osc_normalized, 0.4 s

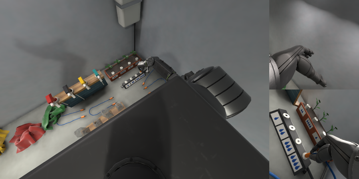R 500 -374 81, 5 -10 -99, 88 47 0, 0, tips 11 31 104, 16 45 105, 5 37 55, -8 35 49, -18 35 45. L 433 282 710, 77 -56 -31, -60 -80 -3, 81, tips 13 10 103, 18 -89 104, 3 -89 105, -11 -90 102, -24 -88 86. Base. Head -34 66. Camera 100 -32 783, 34 -23 -91, -56 -83 0

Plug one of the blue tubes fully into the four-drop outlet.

[-0.008, 0.003, -0.056, 0.000, 0.000, 0.000, 1.00, -0.005, -0.017, 0.007, -0.007, 0.018, 0.011, 0.000, -0.003, -0.006, 0.000, 0.006, -0.007, 0.000, 0.002, -0.008, -0.010, 0.008, 0.001, 0.000, 0.000, 0.000, -1.00, 0.000, 0.000, 0.000, 0.000, 0.000, 0.000, 0.000, 0.000, 0.000, 0.000, 0.000, 0.000, 0.000, 0.000, 0.000, 0.000, 0.000, 0.000, 0.000, 0.000]
